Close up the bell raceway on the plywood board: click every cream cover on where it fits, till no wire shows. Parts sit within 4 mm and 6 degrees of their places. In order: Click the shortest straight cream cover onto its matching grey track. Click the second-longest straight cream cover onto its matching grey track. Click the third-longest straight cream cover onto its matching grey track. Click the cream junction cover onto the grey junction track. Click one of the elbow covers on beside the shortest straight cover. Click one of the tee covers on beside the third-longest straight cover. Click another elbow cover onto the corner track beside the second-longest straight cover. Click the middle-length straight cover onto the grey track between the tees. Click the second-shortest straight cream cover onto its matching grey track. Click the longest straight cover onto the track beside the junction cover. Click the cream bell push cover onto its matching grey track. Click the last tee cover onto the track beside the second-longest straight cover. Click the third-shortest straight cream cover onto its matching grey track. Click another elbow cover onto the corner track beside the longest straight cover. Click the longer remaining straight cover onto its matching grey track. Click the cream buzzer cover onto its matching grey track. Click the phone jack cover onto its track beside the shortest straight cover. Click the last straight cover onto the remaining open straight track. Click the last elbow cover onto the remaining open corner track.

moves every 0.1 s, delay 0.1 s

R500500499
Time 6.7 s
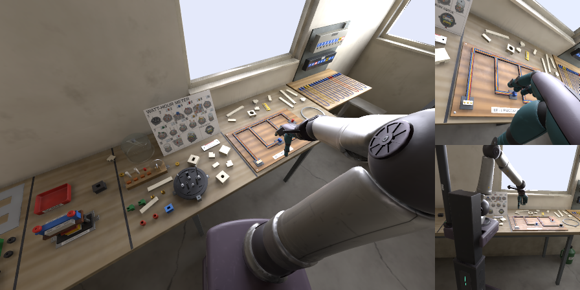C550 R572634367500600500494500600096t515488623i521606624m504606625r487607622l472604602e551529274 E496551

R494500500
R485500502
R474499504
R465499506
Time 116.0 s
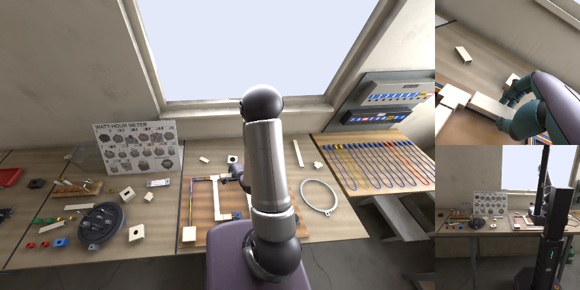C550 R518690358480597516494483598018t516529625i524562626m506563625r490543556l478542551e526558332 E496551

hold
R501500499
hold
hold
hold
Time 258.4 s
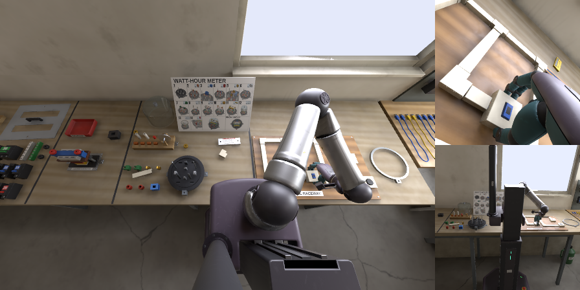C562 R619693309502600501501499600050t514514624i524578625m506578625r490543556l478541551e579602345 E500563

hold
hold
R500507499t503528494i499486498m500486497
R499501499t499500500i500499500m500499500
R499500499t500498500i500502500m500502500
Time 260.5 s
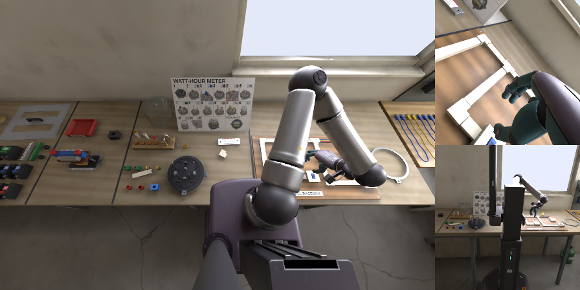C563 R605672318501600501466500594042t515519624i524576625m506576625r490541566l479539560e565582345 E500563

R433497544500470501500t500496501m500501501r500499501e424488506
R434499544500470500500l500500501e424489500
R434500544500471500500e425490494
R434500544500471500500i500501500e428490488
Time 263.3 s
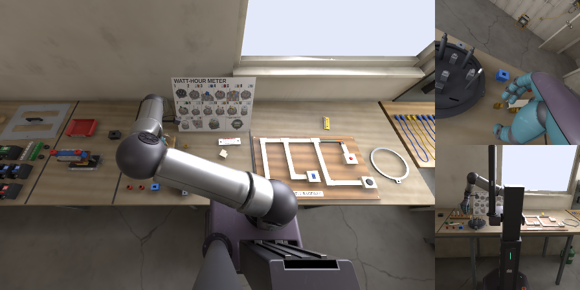C563 R430671331500600500477500403042t515518625i524575625m506575626r490540566l478539560e460577287 E500563

R437514459500471500500e486538492
R450527467500473501500e487544501
R463538475500476501500e489549507
R479541485500481501500e492546510
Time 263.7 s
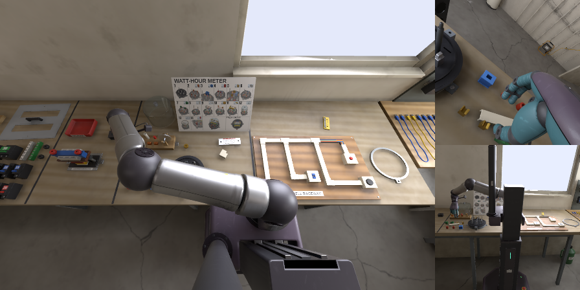C562 R409677318501600500512500401042t515518625i524575625m506575626r490540566l478539560e455589284 E500563

R490537492500485501500e495540508
R497524497500491501500e497527507
Re499513505
hold
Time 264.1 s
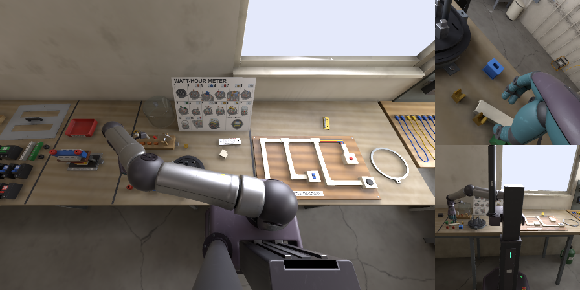C563 R405689315501600500528500404042t515518625i524575625m506575626r490540566l478539560e453603286 E500563

R501499499
hold
R501501499t500506500i500495500m500494500
R501509499500499500500
R502518500m500494500
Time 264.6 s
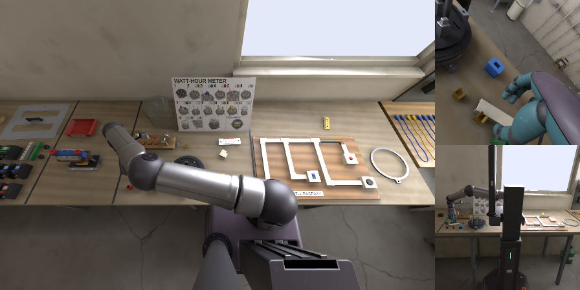C563 R405690315500600500528500404041t515519625i524575625m506574626r490540566l478539560e453603287 E500563

R502520500t500505500i500495500m500494500
R502517499t500504500i500495500m500494500
R501509499t500504500m500494500
Rt500505500i500495500m500494500
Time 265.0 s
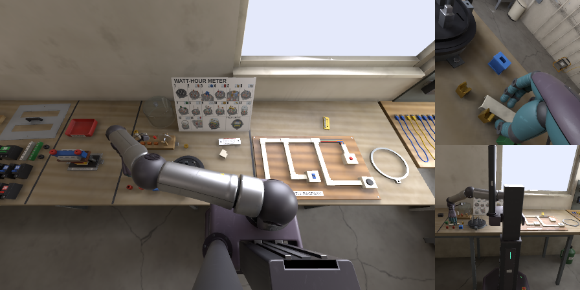C563 R405696315500600500529500404026t515526625i524568625m506566626r490540566l478539560e453608288 E500563

Rt500505500i500495500m500494500
Rt500500499i500495500m500499499
Rt500504499i500499500m500496499
Rt501513496i499496498m499493496r500501498l501500498
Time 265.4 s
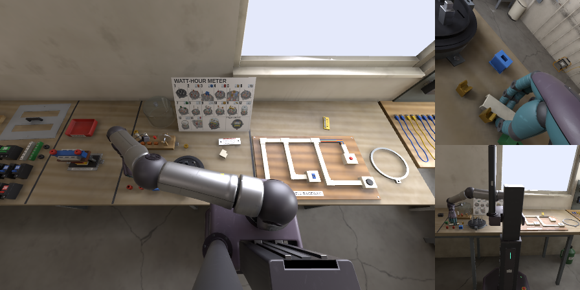C563 R405697315500600500529500404021t515527625i524564626m507562626r490540566l478539560e453608289 E500563

Rt502522494i498492497m499490496r500500497l501500497
R501496500t502523493i498490497m499489495
R502482499500503500500r500500497l501500497
R503471499500506500500i499490497r500500497
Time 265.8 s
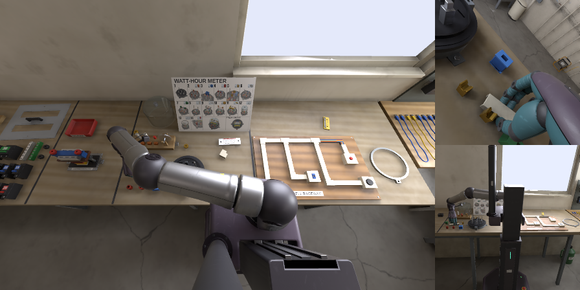C563 R405697315500600500529500404019t516529624i523563625m506562625r490540564l479539557e453608289 E500563

R503473499r500500497l500500498e500482492
R502485499t501522493r500500497l500500498e500493496
R501495499
Rr500500497l500501498
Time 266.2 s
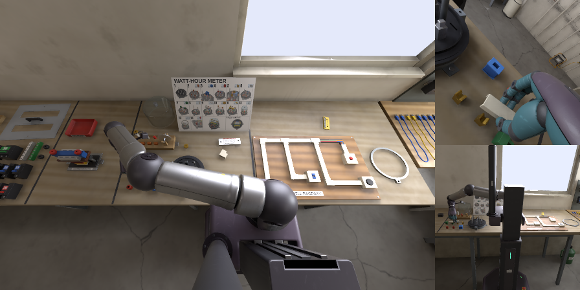C563 R405689315500600500524500403018t516529624i523563625m506562625r491540561l479539555e453602286 E500563

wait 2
Rr499501499l500501498
R502499499
hold
R502499499r500501499l500501499
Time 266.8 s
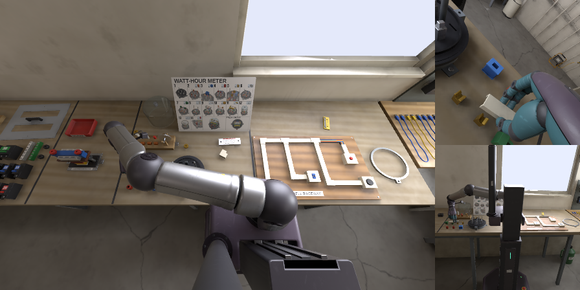C563 R405689315500600500524500403018t515529624i523563625m506562625r490540557l478541551e453602286 E500563

hold
hold
R507476500499508500500r500502499
R515453502499517500500
R529437504499524501500e511437483
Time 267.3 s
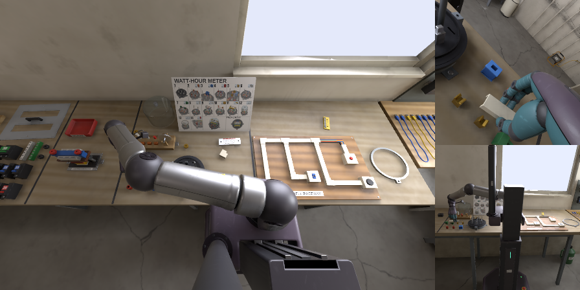C563 R407685315501600499519499402018t515529624i523563625m506562625r490542556l478542551e454600286 E500563

R543439506499526500500e517435480
R557450509499527500500e520440482
R567461511498528500500e523447487
R575475513498528500500e523455493
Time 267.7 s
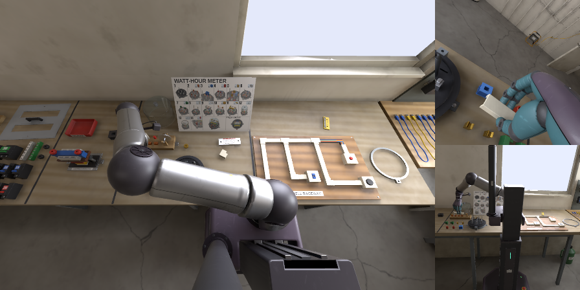C562 R421665318499600498487498401018t515529624i523563625m506562625r490543556l478542551e459577279 E500563

R579485513498527500500e522463499
R580493513498527500500e519471505
R581497513499527499500e517477510
R581499513499527499500e516482516
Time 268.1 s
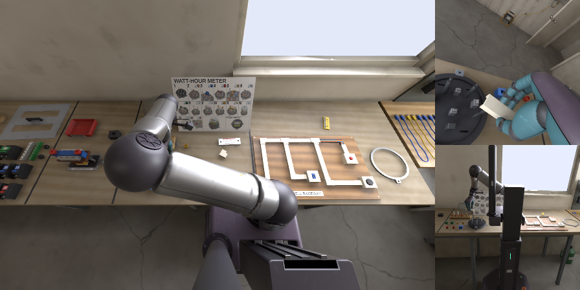C563 R448660323497600497455496411018t515529624i523563625m506562625r490543556l478542551e467562278 E500563

R581499513499528500500e516486522
R581500513499528500500e516490528
R580499513499527501500e516493534
R580499513499527501500t500522493e517497540
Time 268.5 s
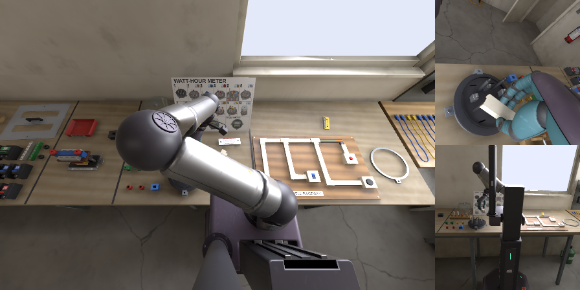C563 R476660328496600496428494431018t515529624i523563625m506562625r490543556l478542551e472556285 E500563

R580499513499527501500e519500547
R580500513499527500500e523504552
R580500513499527500500e528506556
R580500513499527500500e544500557
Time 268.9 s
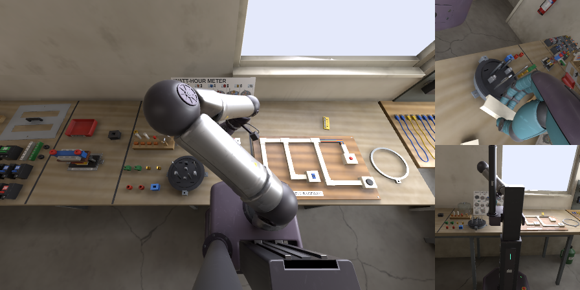C563 R504660333493600497409492458018t514529624i523563625m506562626r490543556l478542551e479556301 E500563

R581500512500528501500
R581499512500527501500e566494551
R581499512500527501500e568498546
R580499512500527501500e574496537
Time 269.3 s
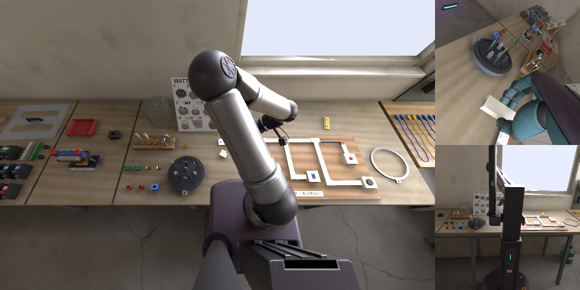C563 R532660337490600499401490491018t514529624i523563625m506562626r490543556l478542551e497556321 E500563

R580500512500528501500e573501531
R580500512500528501500e569507527
R581500512500528501500e569508520
R580499513501527501500e569507513
